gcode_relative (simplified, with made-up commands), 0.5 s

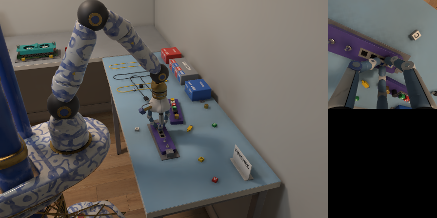R 400 -133 42, 1 0 -100, 50 87 0, 13, tips 0 -14 146, 13 7 147, -13 7 146. Base. Camera -258 -909 806, 55 63 -55, 76 -66 1

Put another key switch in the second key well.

G91 G1 X0.3 Y-0.2 Z-3.5 A0.0 B0.0 C0.0 S0.0
M100 (thumb) 0.0 1.2 -0.7
M100 (middle) 1.0 1.6 -0.1
